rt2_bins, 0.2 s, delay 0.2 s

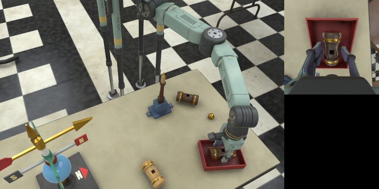R 911 -49 784, 0 0 -100, 92 -40 0, 57. Base. Camera 1127 -529 1657, -55 30 -78, 46 89 1

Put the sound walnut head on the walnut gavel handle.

0 95 132 142 127 128 118 119 128 128 128
